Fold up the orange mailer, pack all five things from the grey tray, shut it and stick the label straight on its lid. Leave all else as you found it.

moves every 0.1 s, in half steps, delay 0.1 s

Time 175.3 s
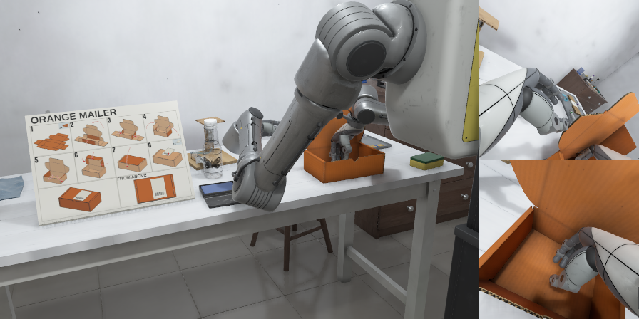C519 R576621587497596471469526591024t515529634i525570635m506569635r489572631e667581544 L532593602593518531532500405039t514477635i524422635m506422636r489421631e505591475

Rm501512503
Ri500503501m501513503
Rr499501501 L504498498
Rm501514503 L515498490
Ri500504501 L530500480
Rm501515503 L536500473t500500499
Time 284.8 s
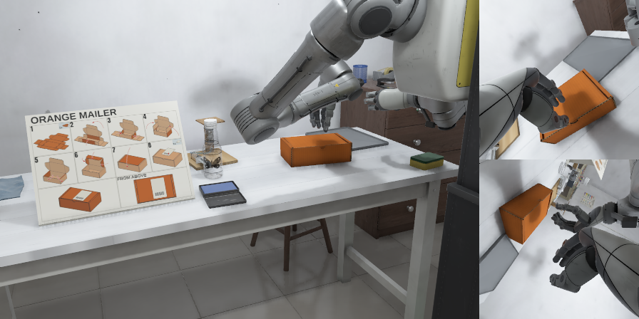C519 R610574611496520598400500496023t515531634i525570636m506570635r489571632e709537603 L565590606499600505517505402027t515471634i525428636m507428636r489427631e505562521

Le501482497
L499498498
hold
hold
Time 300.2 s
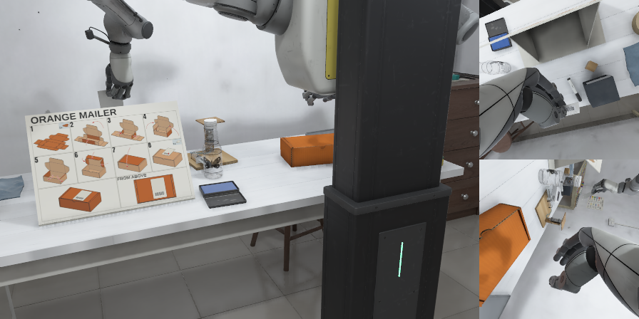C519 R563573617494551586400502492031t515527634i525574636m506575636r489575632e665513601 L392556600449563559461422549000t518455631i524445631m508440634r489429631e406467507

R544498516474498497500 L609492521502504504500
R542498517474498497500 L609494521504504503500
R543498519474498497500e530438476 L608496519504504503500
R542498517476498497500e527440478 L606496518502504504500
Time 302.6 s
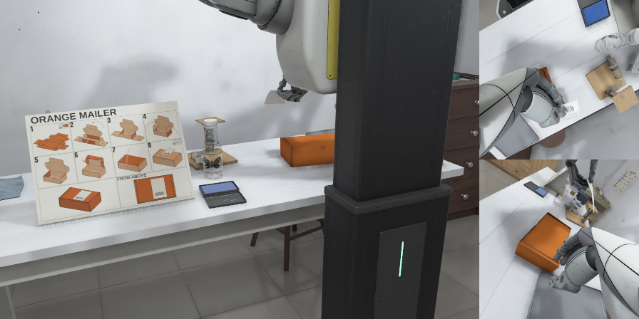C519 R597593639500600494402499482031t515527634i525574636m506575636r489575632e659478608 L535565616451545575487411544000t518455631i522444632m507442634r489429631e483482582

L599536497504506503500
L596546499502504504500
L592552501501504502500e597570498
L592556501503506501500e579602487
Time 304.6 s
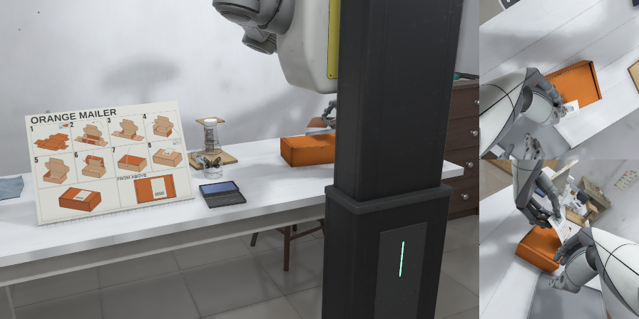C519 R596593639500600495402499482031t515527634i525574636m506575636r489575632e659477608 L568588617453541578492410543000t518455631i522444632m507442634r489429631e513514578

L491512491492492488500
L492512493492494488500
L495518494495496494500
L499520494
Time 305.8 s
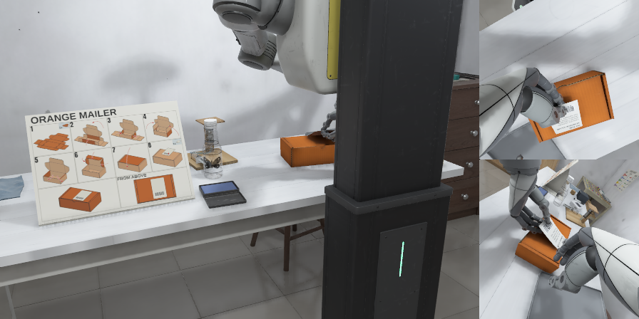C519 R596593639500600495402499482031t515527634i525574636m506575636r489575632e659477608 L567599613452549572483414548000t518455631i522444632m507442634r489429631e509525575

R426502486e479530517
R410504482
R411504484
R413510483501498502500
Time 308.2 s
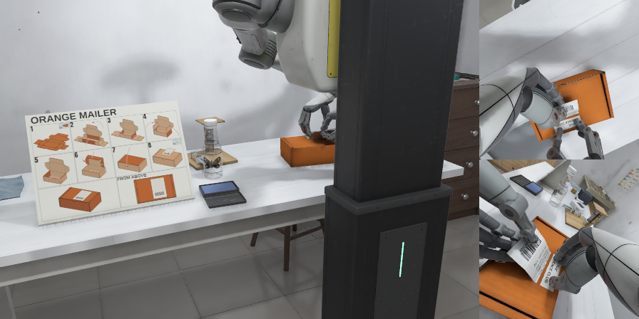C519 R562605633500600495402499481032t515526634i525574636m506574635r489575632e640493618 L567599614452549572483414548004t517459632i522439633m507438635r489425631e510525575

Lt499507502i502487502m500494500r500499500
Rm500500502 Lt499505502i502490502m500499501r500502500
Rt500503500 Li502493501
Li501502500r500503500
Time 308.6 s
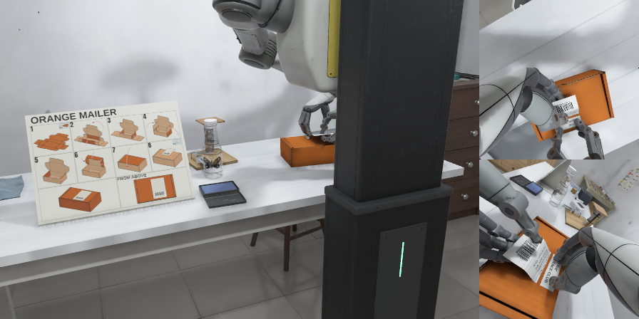C519 R562605633500600495402499481032t515526634i525574636m506574635r489575632e640493617 L567599613452549572483414548025t516468634i525423636m507431635r489424631e510524575

Li500506500
L498498496i500507500r500503500
Rm500501501 L501498488r500503500
L503498479r500503500
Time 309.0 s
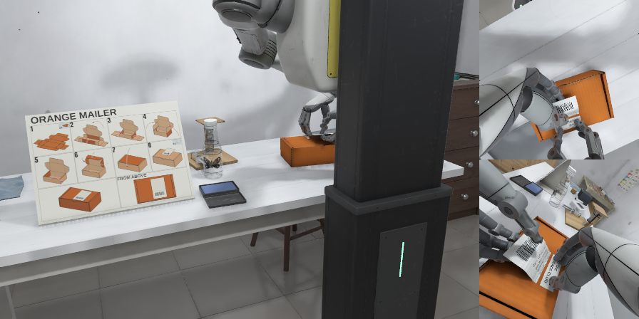C519 R562605633500600495402499481032t515526634i525574636m506574635r489575632e640494617 L567599613452549572483414548022t515468635i525429636m507431635r489427631e510524575

Rt501504499 L503496471
Rm500501501 L503496471
L504496473
L504496473
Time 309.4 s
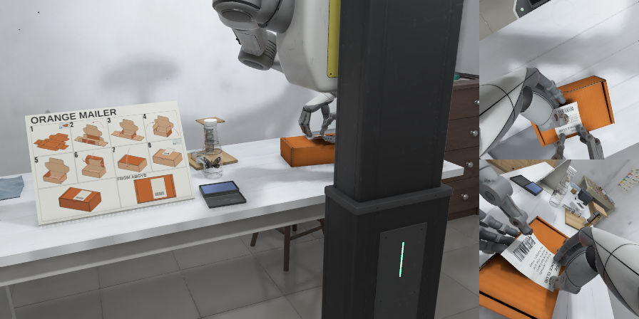C519 R562605633500600495402499481031t515527634i525574636m507574635r489575632e640494617 L568598607452549573483414547021t515468635i525430636m507431636r489429631e509525574

Rm500502502 L503498471
L498494470
L468476463
R502510495 L435458456
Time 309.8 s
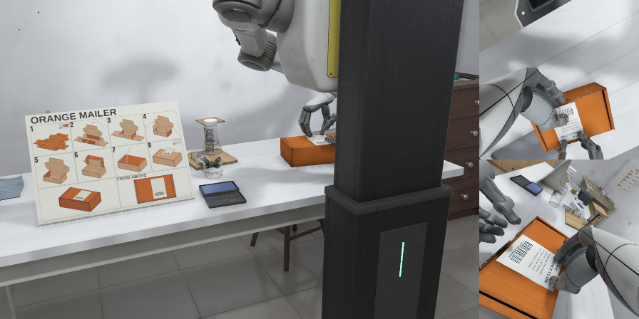C519 R563605633499600495402499481031t515527634i525574636m507574635r489575632e640494617 L566596600452549573483414548021t515468635i525430636m507431636r489429631e506525575

R504494485 L415448460
R505476470 L410446467
R509476455t500499501 L408446473e414454512
R511488447t500498501m500499499 L409444474e414434512
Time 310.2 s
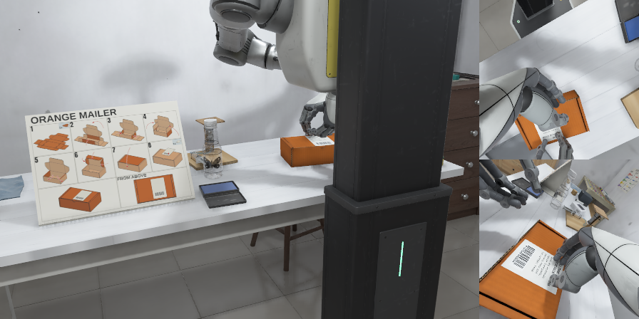C519 R563603628500600495402499481029t515530634i525574636m507576637r489575632e643490616 L548585593453550573482414548021t515468635i525430636m507431636r489429631e487519577

R509506464t500498501 L406446478e414436503
R502518486m500499499 L410450482
R498524496t500499500 L443470489
R498518496 L478488496
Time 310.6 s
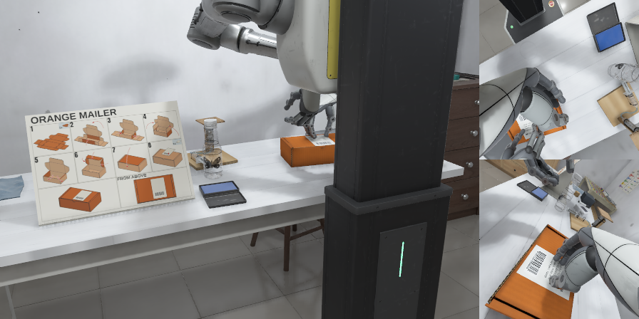C519 R564606624500600495402499481030t515528635i525574636m507574635r489575632e645493616 L531575589453550573482414548021t515468635i525430636m507431636r489429631e471508577

R504492487
R508474471
R507474456
R508490449
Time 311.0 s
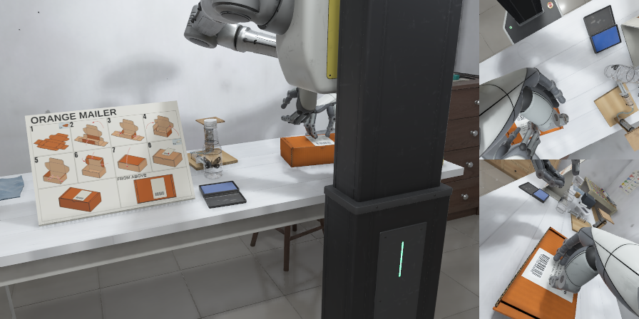C519 R566603620500600495402499481031t515527634i525574636m507574635r489575632e647491615 L531575590452550572483414548021t515468635i525430636m507431636r489429631e471508577

R504508464
R502518486
R500522496 L499500498
R499520498
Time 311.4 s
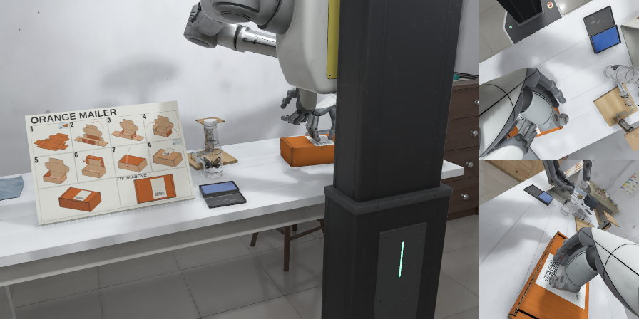C519 R566605614500600495402499481031t515527634i525574636m507574635r489575632e649492614 L531575589452550572483414548021t515468635i525430636m507431636r489429631e471508577

R499512498
hold
hold
hold
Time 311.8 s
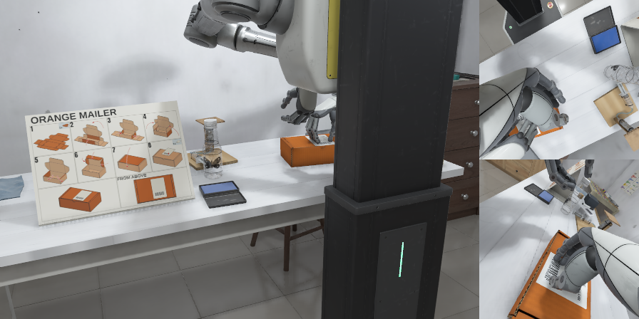C519 R566606614500600495402499481031t515527634i525574636m507574635r489575632e649494614 L531575589452549572483414548021t515468635i525430636m507431636r489429631e471508577

hold
Rm500501501
L500500500
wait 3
R513472498t500497500i500503500m500505502r500503500
R529440499t499493500i500506500m500509502r500506500
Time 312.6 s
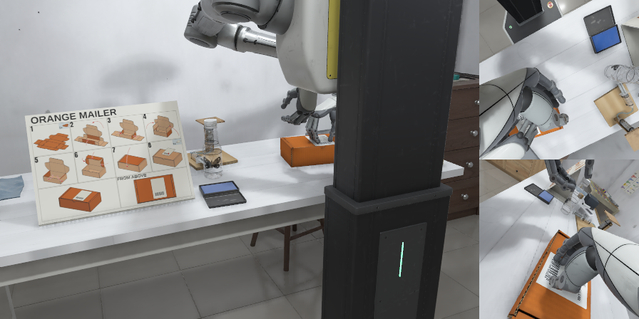C519 R566606614500600495402499481031t515527634i525574636m507574635r489575632e649494614 L531575590452549572483414548021t515468635i525430636m507431636r489429631e471508577

R551428499t499494500m500506500
R568438497t500497500m500502499
R578446499m500499499
R580452500
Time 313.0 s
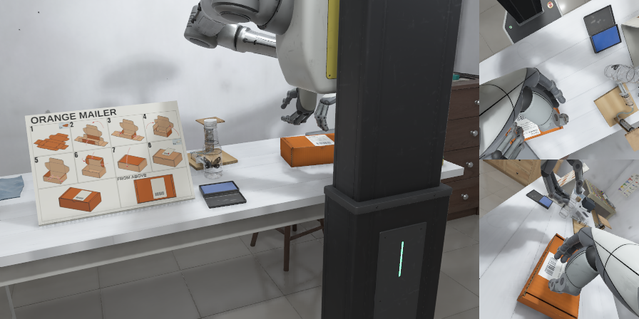C519 R579592614500600496402499481043t514521634i525580636m507581636r489581632e661478606 L531575590452549572483414548021t515468635i525430636m507431636r489429631e471508577

R580454500e560462450
R580452500e566474440
R583452501e564484436
R578456499e558490437
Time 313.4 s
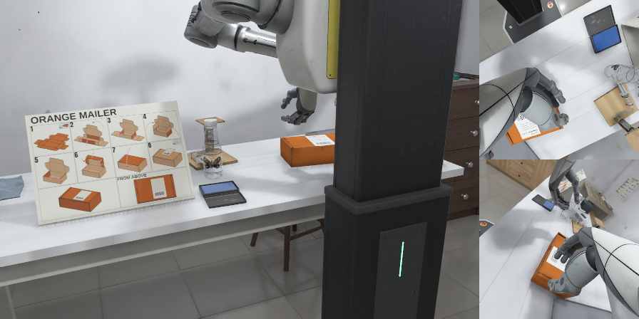C519 R594584615499600496402499481043t514521634i525580636m507581636r489581632e672473597 L531576590452550572483414548021t515468635i525430636m507431636r489429631e471508577

R548472498e533496463
R518490500
hold
hold
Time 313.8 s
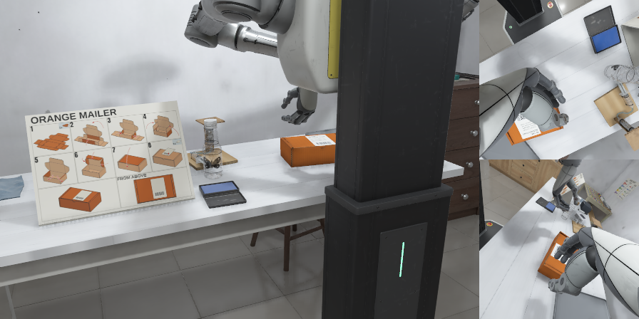C519 R605578615500600495402499481043t514521634i525580636m507581636r489581632e680471588 L531575590452549572483414548021t515468635i525430636m507431636r489429631e471508577

hold
R500496496
hold
hold
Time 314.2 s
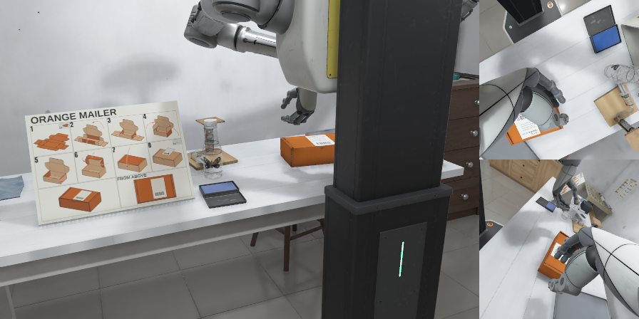C519 R605578615500600495402499481043t514521634i525580636m507581636r489581632e680471587 L531575590452550572483414548021t515468635i525430636m507431636r489429631e471508577

hold
hold
hold
hold
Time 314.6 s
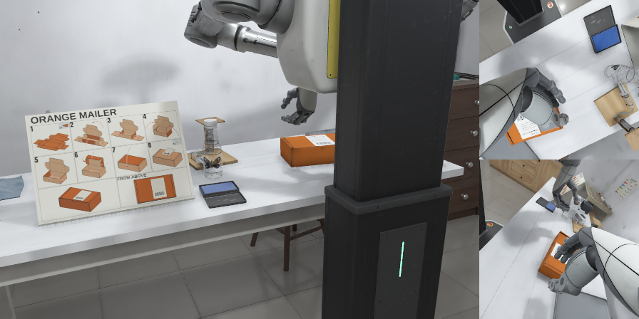C519 R605578615500600495402499481043t514521634i525580636m507581636r489581632e680471588 L531575590452550572483414548021t515468635i525430636m507431636r489429631e471508577

hold
hold
hold
hold
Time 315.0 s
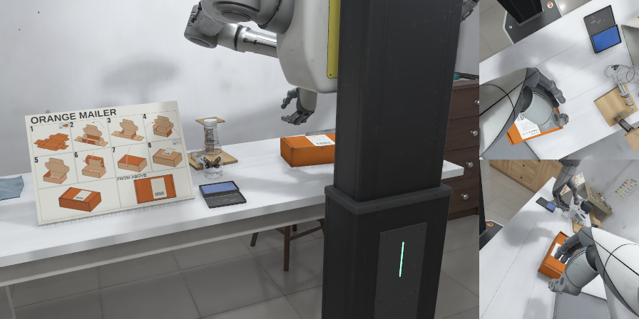C519 R605578615500600495402499481043t514521634i525580636m507581636r489581632e680471588 L531575590452550572483414548021t515468635i525430636m507431636r489429631e471508577

hold
hold
hold
hold
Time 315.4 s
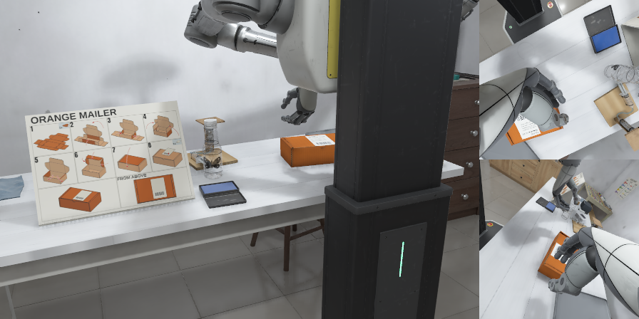C519 R605578615500600495402499481043t514521634i525580636m507581636r489581632e680471588 L531575590452550572483414548021t515468635i525430636m507431636r489429631e471508577

done
